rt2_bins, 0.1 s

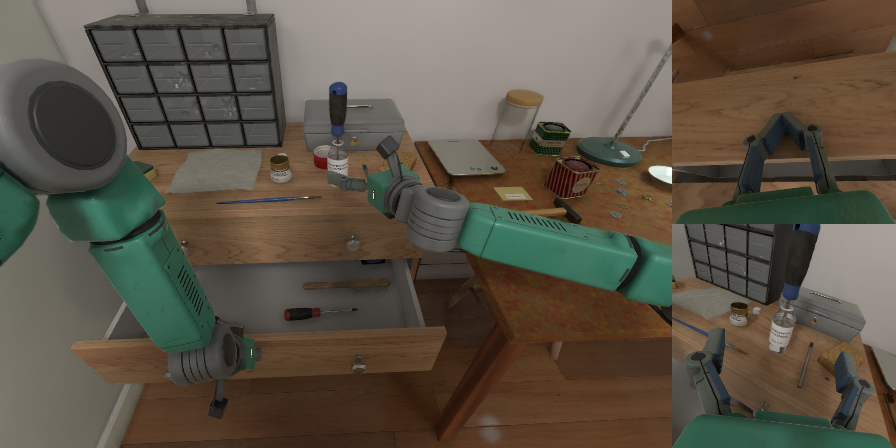R 652 -82 429, 91 37 -16, 38 -93 0, 116. L 448 159 107, 43 -8 -90, -2 99 -10, 0. Base. Camera 123 -5 745, 76 -4 -65, -5 -100 0

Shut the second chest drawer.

0 128 128 128 128 128 128 1 145 129 127 127 120 127 254 128 128 128
